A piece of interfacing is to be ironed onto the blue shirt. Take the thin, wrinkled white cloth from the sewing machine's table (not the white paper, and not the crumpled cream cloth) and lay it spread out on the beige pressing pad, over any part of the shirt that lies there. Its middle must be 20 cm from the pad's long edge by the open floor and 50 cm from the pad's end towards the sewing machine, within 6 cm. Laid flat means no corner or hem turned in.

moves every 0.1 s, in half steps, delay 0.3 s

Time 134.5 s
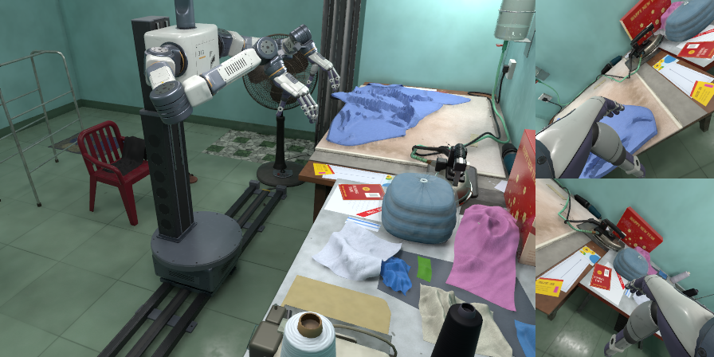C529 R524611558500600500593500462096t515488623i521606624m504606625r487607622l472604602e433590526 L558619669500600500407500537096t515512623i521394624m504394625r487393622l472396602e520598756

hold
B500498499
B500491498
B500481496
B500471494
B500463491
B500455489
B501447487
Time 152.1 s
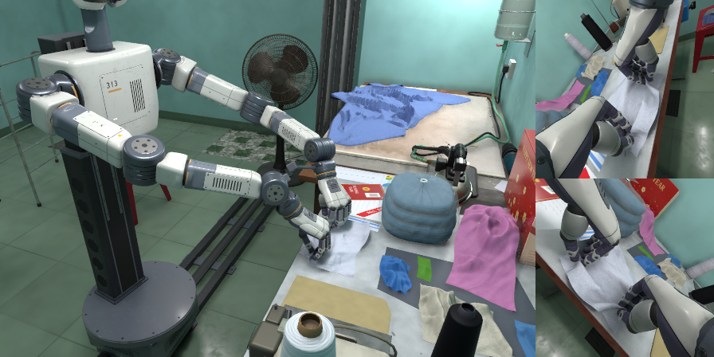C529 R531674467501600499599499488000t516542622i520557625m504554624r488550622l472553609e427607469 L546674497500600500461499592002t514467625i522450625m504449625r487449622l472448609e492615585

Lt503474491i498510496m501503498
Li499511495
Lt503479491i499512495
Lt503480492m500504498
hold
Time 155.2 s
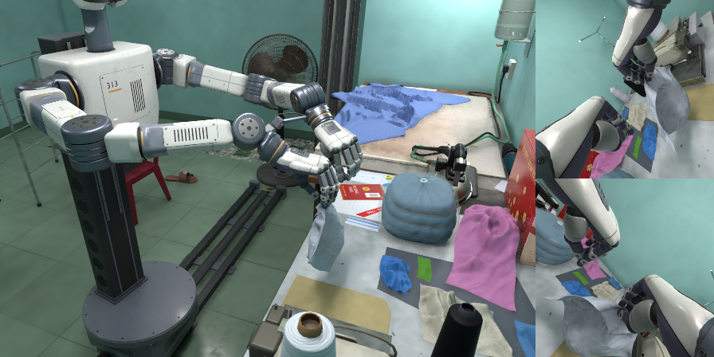C529 R531616437533592478592464487000t516543622i520557625m504554624r488551622l472552609e410584441 L546618467532593480470530591000t512452621i521454624m503450625r487449622l473448609e495595574

R500500500499500498500 Lt501504501
Li502497501
Li502496501
hold
Lt500504500
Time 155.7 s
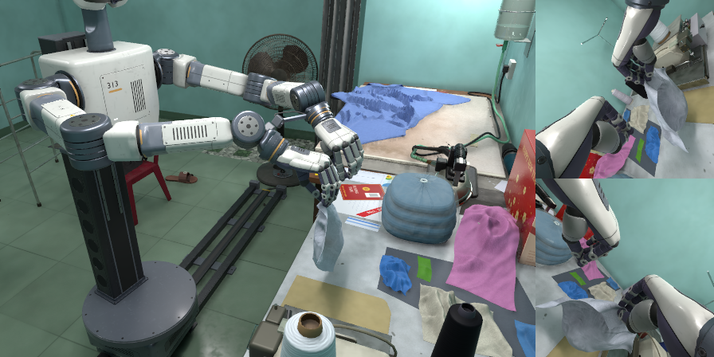C529 R531615437534591478592463488000t516543622i520557625m504554624r488551622l472552609e410583440 L547617466533592480471531591000t512454621i522454624m503449625r487449622l473447609e495595573

Lm500499500
hold
Li502495502
Lt500503501m500501500
hold
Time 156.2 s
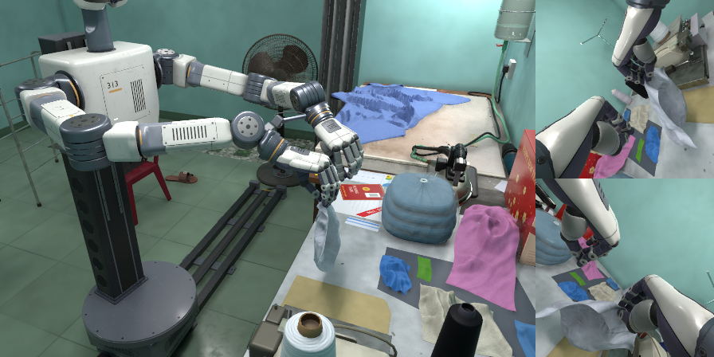C529 R531615437534591478592463488000t516543622i520557625m504554624r488551622l472552609e410583440 L547617466533592480471531591000t511456620i522454624m503448626r487449622l473447609e495595573

Lt500501500i500499500
Lt502492497i498505498m500503498
Lt503484494i498509496m501505497
Lm501505497
Lt502494499i499500500m501502499
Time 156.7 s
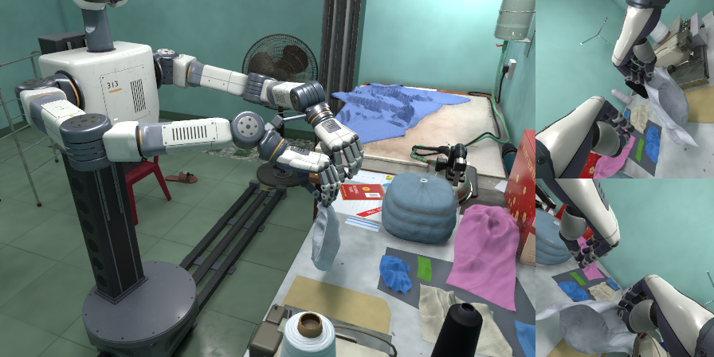C529 R531615437534591478592463488000t516543622i520557625m504554624r488551622l472552609e410583440 L547617466533592480471531591000t512458621i524452625m503449626r487449622l473447609e495595573

Lt501504502i500494502m500501500
Li500494502
Lt501503501
hold
hold
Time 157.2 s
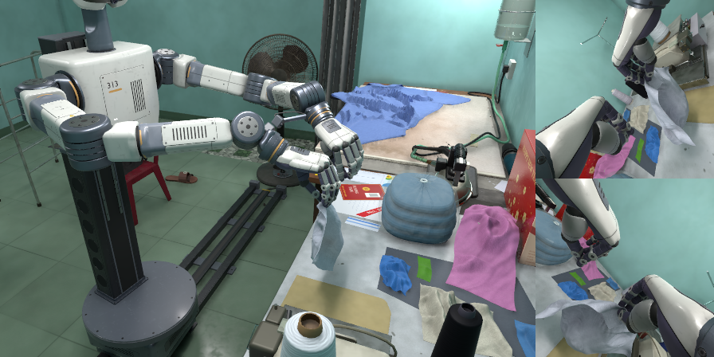C529 R531615437534591478592463488000t516543622i520557625m504554624r488551622l472552609e410583440 L547617466533592480471531591000t511456621i522455624m503448626r487449622l473447609e495595573

hold
hold
hold
Lm501502499
hold
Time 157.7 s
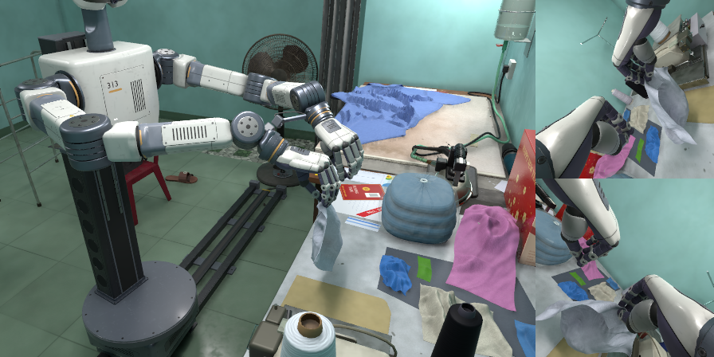C529 R531615437534591478592463488000t516543622i520557625m504554624r488551622l472552609e410583440 L547617466533592480471531591000t511456621i522454624m503448626r487449622l473447609e495595573

Lt501502500
Li502496501
hold
hold
Li501495502
